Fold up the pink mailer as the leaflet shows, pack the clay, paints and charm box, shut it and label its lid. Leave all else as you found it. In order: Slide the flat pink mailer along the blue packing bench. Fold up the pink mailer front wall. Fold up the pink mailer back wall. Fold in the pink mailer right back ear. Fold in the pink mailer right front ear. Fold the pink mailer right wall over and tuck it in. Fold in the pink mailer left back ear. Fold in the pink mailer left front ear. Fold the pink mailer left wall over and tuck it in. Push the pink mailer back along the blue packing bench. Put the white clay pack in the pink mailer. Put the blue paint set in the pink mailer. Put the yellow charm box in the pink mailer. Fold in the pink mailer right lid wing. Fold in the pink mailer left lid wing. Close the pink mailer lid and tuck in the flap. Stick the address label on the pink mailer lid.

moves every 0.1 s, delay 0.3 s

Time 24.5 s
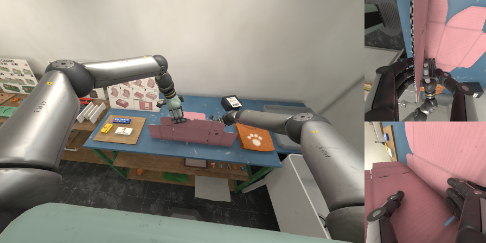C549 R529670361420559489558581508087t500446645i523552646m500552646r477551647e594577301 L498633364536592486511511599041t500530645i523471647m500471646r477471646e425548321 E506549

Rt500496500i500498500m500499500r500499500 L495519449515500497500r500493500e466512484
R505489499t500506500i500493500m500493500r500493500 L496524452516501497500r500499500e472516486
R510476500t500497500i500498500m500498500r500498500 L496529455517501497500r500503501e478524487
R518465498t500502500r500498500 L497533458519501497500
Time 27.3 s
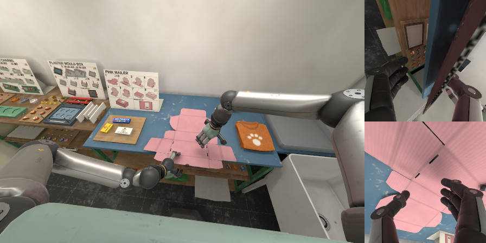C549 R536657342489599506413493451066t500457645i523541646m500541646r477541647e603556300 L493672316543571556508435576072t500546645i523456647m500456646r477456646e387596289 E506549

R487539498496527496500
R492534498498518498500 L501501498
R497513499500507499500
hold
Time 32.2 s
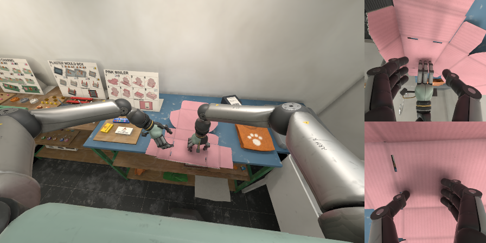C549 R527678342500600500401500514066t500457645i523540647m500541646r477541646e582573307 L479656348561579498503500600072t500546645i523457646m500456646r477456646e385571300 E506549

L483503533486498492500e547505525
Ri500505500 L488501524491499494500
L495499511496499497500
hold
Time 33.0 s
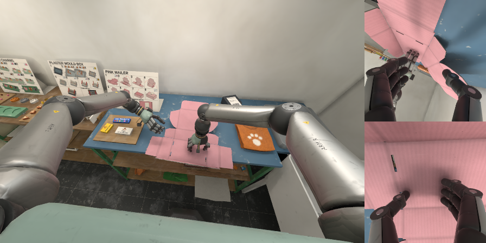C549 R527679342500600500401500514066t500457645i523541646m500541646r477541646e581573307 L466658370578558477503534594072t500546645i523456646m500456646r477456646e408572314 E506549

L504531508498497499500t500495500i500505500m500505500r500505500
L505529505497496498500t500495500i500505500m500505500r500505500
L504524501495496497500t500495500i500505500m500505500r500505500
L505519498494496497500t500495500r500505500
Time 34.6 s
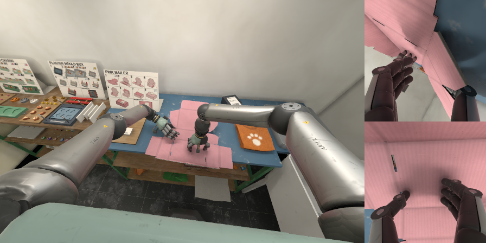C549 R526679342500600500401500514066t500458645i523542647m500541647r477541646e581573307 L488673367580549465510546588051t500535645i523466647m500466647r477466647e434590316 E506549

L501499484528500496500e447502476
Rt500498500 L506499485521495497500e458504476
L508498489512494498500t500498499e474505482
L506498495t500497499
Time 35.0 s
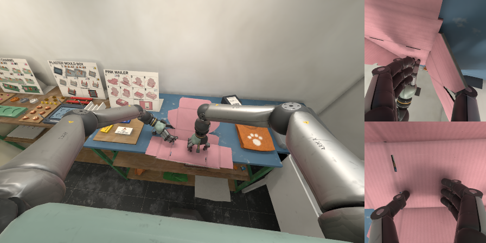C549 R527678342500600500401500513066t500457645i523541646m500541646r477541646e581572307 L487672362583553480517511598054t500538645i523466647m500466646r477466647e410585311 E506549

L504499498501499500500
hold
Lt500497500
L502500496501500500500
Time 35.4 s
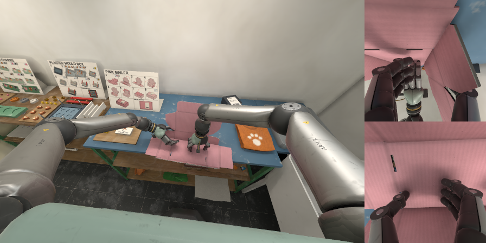C549 R527678342500600500401500513066t500457645i523541646m500541646r477541646e582572307 L489671358584554496511490599054t500537645i523466647m500466646r477466647e398586304 E506549

Rt500499501 L502501491504500500500
Ri500502501 L503502489505500499500
L503506492504500499500
L502509496t500496500
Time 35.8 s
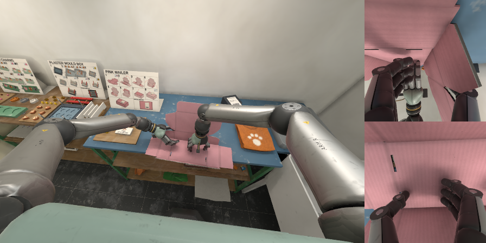C549 R527678342500600500401500513066t500457645i523541646m500541646r477541646e582572307 L489671358584554497510489599053t500537645i523466647m500466646r477466647e397586303 E506549

L502510498
R503505497 L501509498
R503498497i500502501
R502486498m500499501 L500507497500500501500t500496500
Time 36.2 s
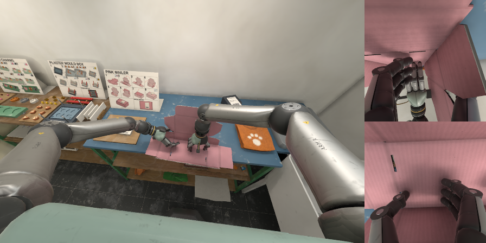C549 R527678342500600500401500513066t500457645i523541646m500541646r477541646e582573307 L489673356585553501510483598053t500537645i523466647m500466646r477466647e395587301 E506549

R501473500t500500499
R501473499t500501500i500498500m500501500e505483501
Ri500498499e501489501
R501497499i500498499
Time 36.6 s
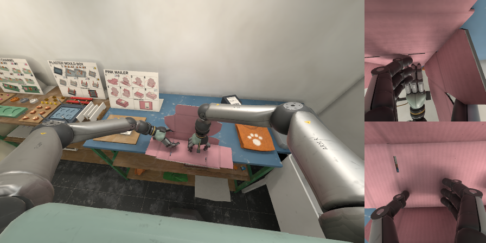C549 R527676341500600500401500513066t500456646i523543647m500540647r477541646e582571307 L489674356585553500510483598053t500536645i523465646m500466646r477466647e395588301 E506549

hold
hold
R518487494503483504500t500503500i500497500m500496500r500496501 Li500501501
R535476489506466509500t500507500i500493500m500493500r500493501 Lt500496500
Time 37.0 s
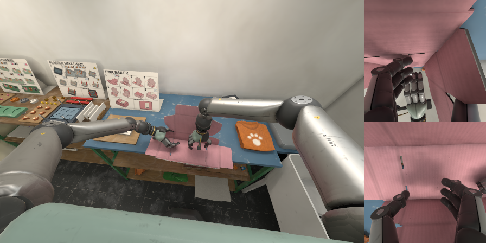C549 R527669341500600500401500513066t500457645i523541647m500541647r477541646e584566307 L489674356585553501510483598053t500536645i523465646m500466646r477466647e395588301 E506549

R544471488508460511500t500510499i500490500m500490499r500490500
R543475488508460511500t500512500i500488500m500489500r500488500
R539482491510461511500t500504499i500498500m500498500r500498500 Lt500495499
R537490493512461512500t500515497i500493499m500492499r500493499e550493458
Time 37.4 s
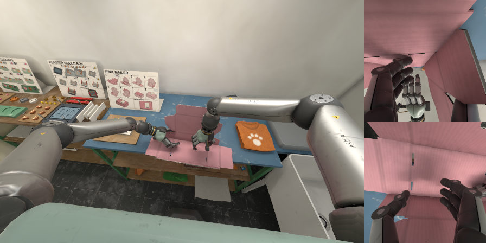C549 R534665339494600503401494489062t500459645i523539647m500539647r477538647e597562303 L490674356585552500510483598053t500536645i523465647m500466646r477466647e396588301 E506549

R535502495514462513500t500502500i500498500m500498500r500498500e542500460
R533511499515464513500t500501500i500499500m500499500r500499500
R530518502516468513500t500511497i500493499m500493499r500493499
R526520507515472512500t500500501i500499500m500499500r500499500
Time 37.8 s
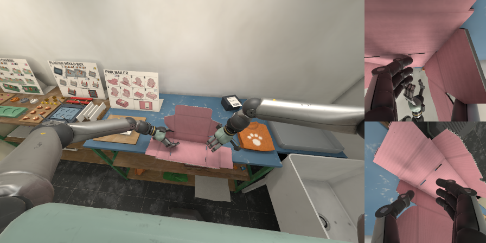C549 R550657335473596508426485434044t500469645i523531647m500531647r477530647e621557286 L489674356585553500510483598052t500536645i523466647m500466646r477466647e395588302 E506549

R522521513513477510500t500505500i500497500m500497500r500497500
R516517520510484507500t500495502i500501501m500501501r500502501
R505513523505491504500t500497501
R493508523r500501500
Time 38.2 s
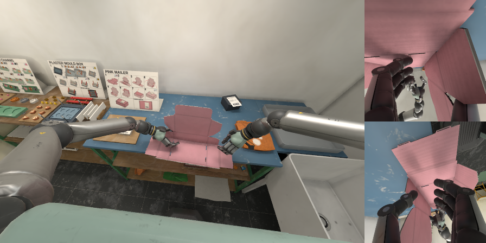C549 R563663336451586510469493405031t500476643i523526646m500525646r477525646e631561274 L489673356585553500510483598052t500536645i523466647m500466646r477466647e394587302 E506549

R479503516
R471501506 Lt500497500
R476499495
R486498486e501497499
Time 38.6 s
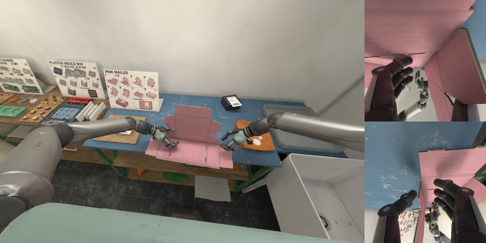C549 R565669346443582509484500401035t500473645i523527647m500526647r477526647e627565279 L489673356585553500510483598052t500535645i523466647m500466646r477466647e394587302 E506549

R491497479500501497500
R490497477500500495500
R486498478499500492500
R481498480498500490500
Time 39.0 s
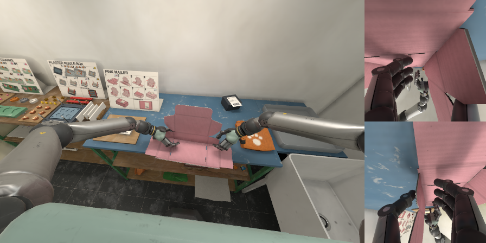C549 R556669345443582509484499401036t500472645i523527647m500526647r477526646e625566281 L489673356585553500510483598052t500536645i523466647m500466646r477466647e395587301 E506549

R476497486498500489500
R473498491498500488500t500501499
R471499496501500488500
R473500501504500489500 Lt500498499
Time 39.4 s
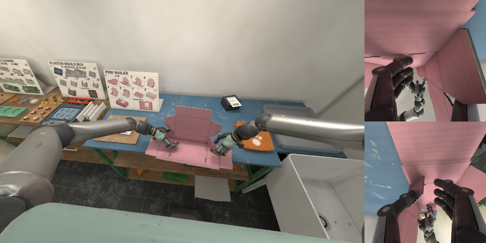C549 R550669336453588508484500401037t500471645i523527647m500526647r477526646e625564282 L489674356585553500510483598052t500535645i523466646m500466646r477466647e395588302 E506549

R483500502504500493500t500501500 Li500500501
Rt500501500
R500500500500500499500
hold
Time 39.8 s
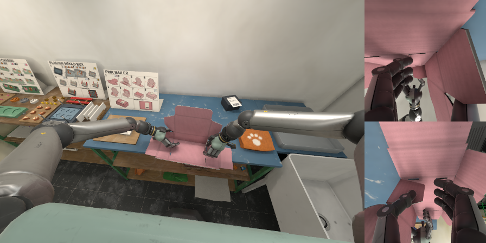C549 R540669334468594509484504401037t500472645i523527647m500526647r477526646e615562291 L489674356585553500510483598052t500536645i523466647m500466646r477466647e395588302 E506549

hold
Li500499501
Rt500499500
hold
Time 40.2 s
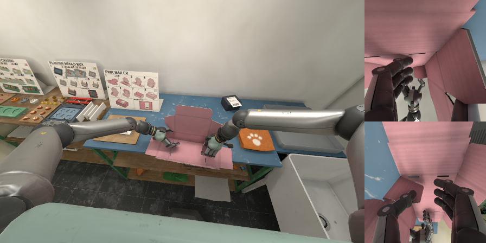C549 R538669335471595511484506402036t500473644i523527647m500526647r477526646e613562293 L489674356585553500510483598053t500536645i523466647m500466646r477466647e395588302 E506549

R499500500t500499501 Lt500496500
hold
hold
hold
R492501505504500495500t500499500
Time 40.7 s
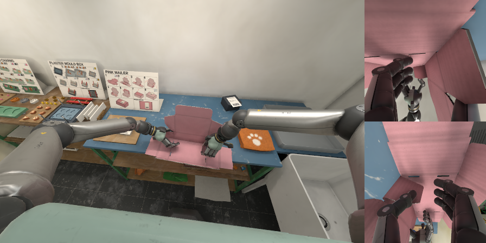C549 R538669335471595511484506402036t500473645i523527647m500526647r477526646e613562293 L489674356585553500510483598053t500536645i523466647m500466646r477466647e395588302 E506549

R484503511508501491500
R482502514509501492500e473498518
R487502513508501494500
R493501510t500498500
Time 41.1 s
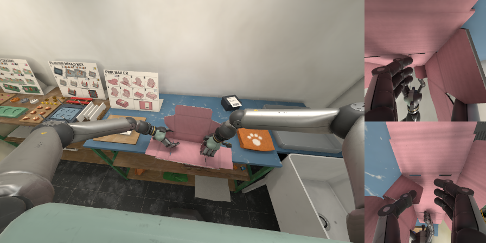C549 R535669337476596514484511402036t500472645i523527647m500526647r477526646e611562295 L489674356585553500510483598053t500536645i523466647m500466646r477466647e394588302 E506549

R498501505
R500500503
R501497500
R504483494498500501500
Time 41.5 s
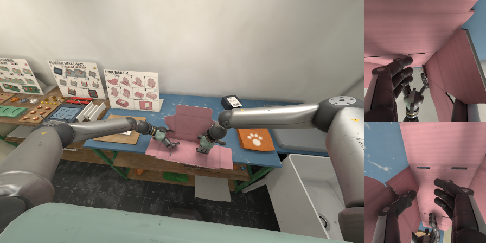C549 R531670342483596523484520403036t500472645i523527647m500526647r477526646e602561300 L489674356585553500510484598053t500536645i523466647m500466646r477466647e395588302 E506549

R507469488496501503500
R509468484496507506500 Lt500495499
R508474481496516509500
R507484479496526512500t500501500e528500480
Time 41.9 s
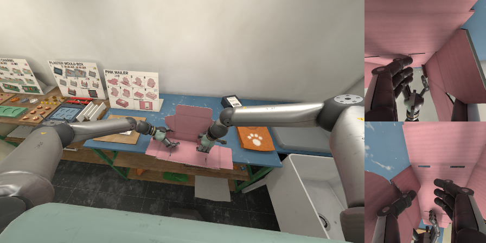C549 R532665341482596521484518403037t500471645i523527647m500526647r477526646e603560300 L489674356585553500510484598053t500536645i523465647m500466646r477466647e395588302 E506549

R506492478497534514500
R506496477497539515500
R505497476498541516500
R505498476498542516500
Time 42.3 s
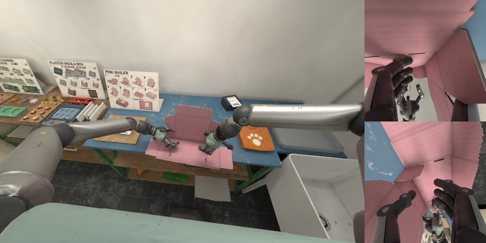C549 R535656333474594523454509412037t500471645i523527647m500526647r477526646e614556292 L489673356585553500510483598052t500536645i523466647m500466646r477466647e395587302 E506549

R504498476497542516500e515513482 Lt500496500
R504498476497542517500e510512484
R504498476498542517500e507512488 Li500499500
R504498476498541516500e500513496
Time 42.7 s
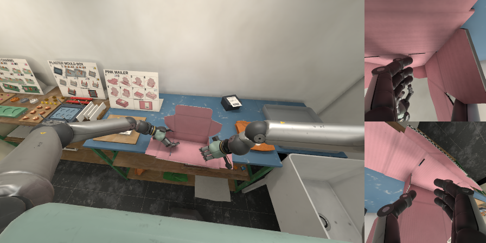C549 R537654323472588537411491454037t500472645i523527647m500526647r477526646e625563282 L489673356585553500510483598052t500536645i523466647m500466646r477466647e395587302 E506549

R503497477498541515500e493518505
R502498482498532512500e488516510
R501499487498523509500e485508516
R501500489498519507500e479504522 Li500500501
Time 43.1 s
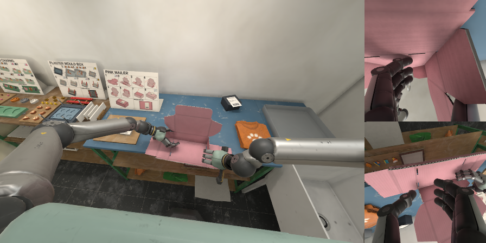C549 R539654313479584551407467515037t500472645i523527647m500526647r477526646e628568277 L489674356585553500510483598052t500536645i523465646m500466646r477466647e395588302 E506549

R501499489499519507500e472502529
R501499492499514505500e473500525 Lt500497499
R500499497500507502500e484500515
hold
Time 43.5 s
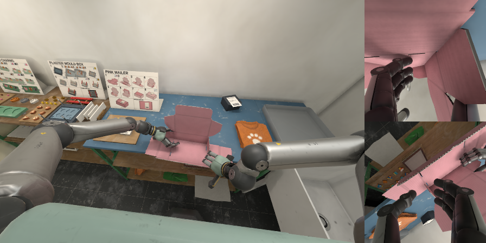C549 R540653307486582555423456547037t500472645i523527647m500526647r477526646e622573283 L489674356585553500510483598052t500536645i523465646m500466646r477466647e395588302 E506549

Li500500501
Li500500502
R500500499
R500502500498500500500t500499500i500501500m500502500r500502500
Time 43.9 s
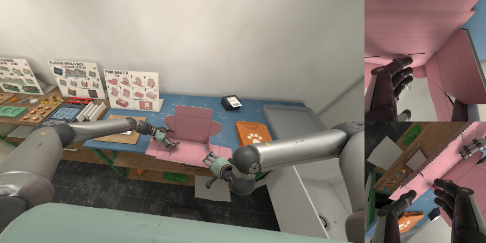C549 R540653306489582556430453554037t500472645i523527647m500526647r477526646e615573289 L489674356585553500510483598052t500536645i523465646m500466646r477466647e395588302 E506549

R500512504487501501500t500495500i500505500m500505500r500505500 L500506497501500500500
R500520508478501503500t500492500i500508500m500509500r500508500 L500506497502500500500
R499514507484500504500t500489500i500511500m500511500r500511500 L500506497503500500500i500499501
R499506503t500489500i500511500m500511500r500511500
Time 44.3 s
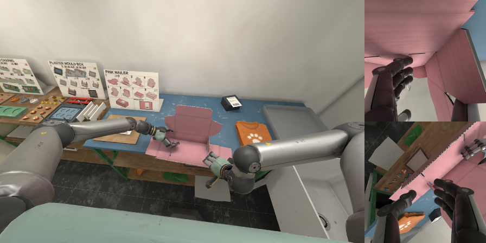C549 R540654306489584554430456556037t500472645i523527647m500527647r477527647e616573289 L489674356585553500510483598053t500536645i523466647m500466646r477466647e395588302 E506549

R499512502499500501500 L500506497503499499500t500496500
R500521504 L500506496503499499500
R502523505t500497500 L500506497
R502520509501499500500 Li500498501
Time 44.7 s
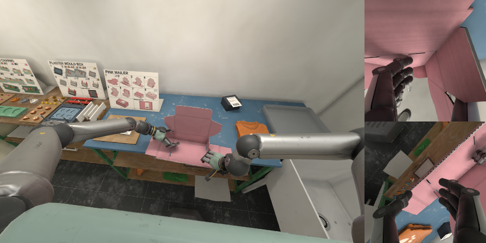C549 R540660309487592537431464563059t500461645i523538647m500538647r477538647e621573284 L489674356585553501511481598052t500536645i523466647m500466646r477466647e394587302 E506549

R501510513501494499500
R500500515500487498500e503493500
R497495515500474496500t500506500e503485502 Li500496501
R493495515500464494500t500508501 Li500495501
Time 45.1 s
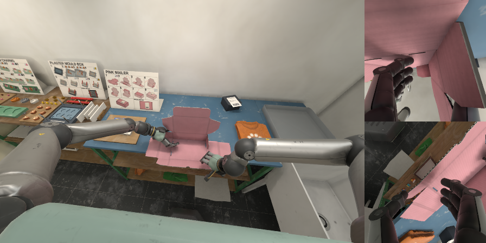C549 R541669311487592536430466563070t500453645i523541647m500541647r477541647e622578283 L489674357585553503510479597053t500537645i523468647m500466646r477466647e394588301 E506549

R489495515500464494500t500511501
R488495517502470498500t500513501 Li500493500
R489496517503470509500t500515501 Lt500494499
R492497513502466520500t500516501 Li500491500
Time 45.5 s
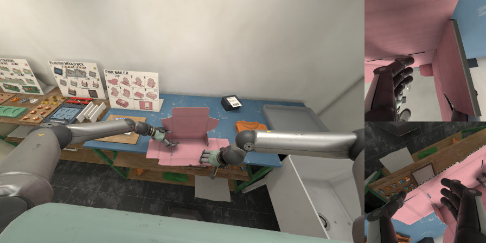C549 R540667315483595527409474532073t500450644i523541647m500541647r477541647e621573284 L488674357585552504509479597054t500537645i523469647m500466646r477466647e394588301 E506549

R499494500499458517500t500510500e521495478 Lt500494499
R499493494498450509500e496487508 Li500494501
R498496492497446499500t500505499e473482533 Li500494502
R499499492497446492500t500502499e456477546 Li500494502
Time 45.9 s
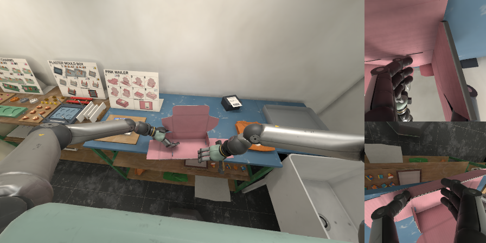C549 R536665318460591514408462489064t500459645i523541647m500541647r477541647e626571279 L489673356586551503509479597052t500536645i523465646m500466646r477466647e394588300 E506549

R501500492500448488500t500499499
R502502493504455486500t500497500
R499505494513475485500t500495500 Li500494502
R492508495523493485500t500494500
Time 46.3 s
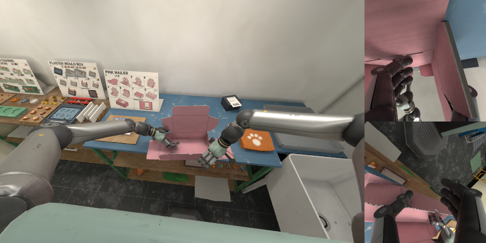C549 R536664315466592479441462429058t500465645i523541647m500541647r477541647e617564289 L489673356586551503509479597052t500536645i523466646m500466646r477466647e394588300 E506549

R485507497522507490500t500493500
R477503501515515496500t500494500
R475502502507520500500t500494500
R474502500504522503500e482510507 Lt500494500
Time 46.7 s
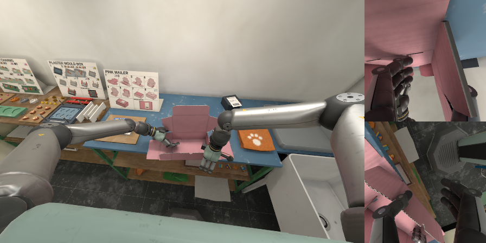C549 R535667313492600494459491409061t500462645i523541647m500541647r477541647e603559300 L489673356586551503509479597053t500536645i523466646m500466646r477466647e394588300 E506549

R478503498503522503500t500496500e485509506
R481503496502520503500e485510505
R488502496501514502500
R494501497501508502500t500499501 Li500493501
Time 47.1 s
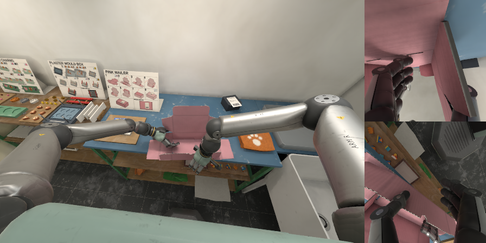C549 R524669314492599508433501426066t500457645i523541647m500541647r477541647e596563303 L489674356586552503509479597052t500536645i523466647m500466646r477466647e394588300 E506549

hold
Lt500495499
Rt500501500
hold
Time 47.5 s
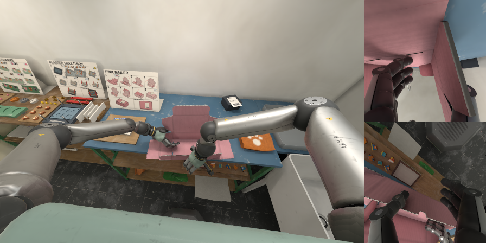C549 R519669313491599511421500439068t500455645i523541647m500541647r477541647e592565305 L489673356586552503509479597052t500536645i523466647m500466646r477466647e394588300 E506549

hold
Rt500501500
Rt500501500
R501499499
Rt500502500
R501500499 Lt500495498
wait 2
